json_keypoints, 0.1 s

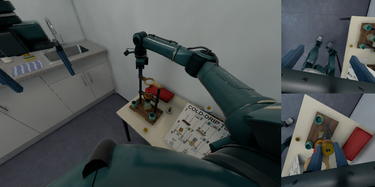R 603 -190 318, 0 0 -100, 93 -36 0, 27. L 389 152 514, 0 0 -100, 33 -94 0, 110. Base. Head -18 45. Camera 107 -26 665, 67 -22 -71, -32 -95 0
{"right": {"points": [603.1, -190.2, 438.3, 581.6, -182.0, 318.2, 625.4, -198.9, 318.3]}, "left": {"points": [388.3, 152.6, 633.7, 410.4, 91.0, 514.0, 366.9, 213.5, 513.5]}, "base": [0.0, 0.0, 0.000], "head": [-0.321, 0.784]}

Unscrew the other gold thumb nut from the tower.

{"right": {"points": [602.8, -190.1, 438.0, 593.3, -191.5, 318.0, 613.2, -189.0, 318.1]}, "base": [0.1, 0.2, 0.000], "head": [-0.322, 0.783]}
